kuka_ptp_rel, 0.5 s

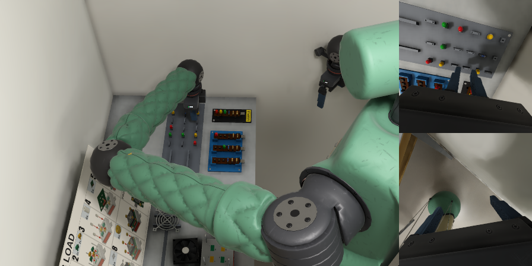R joints -19 28 16 131 35 -113 7, 424 -465 978, 1 1 -100, 1 -100 -1, 110. L joints 70 10 -101 78 73 -73 -69, 759 -139 908, -1 0 -100, 63 -78 0, 24. Torso joints 923. Base. Camera -105 630 2359, 44 -40 -80, -73 -68 -6

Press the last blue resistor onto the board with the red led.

R: PTP_REL {A1 -0.03, A2 -0.01, A3 0.01, A4 0.18, A5 -0.01, A6 -0.10, A7 0.07}
L: PTP_REL {A1 -0.53, A2 -2.81, A3 0.84, A4 -8.63, A5 1.45, A6 1.12, A7 -6.47}
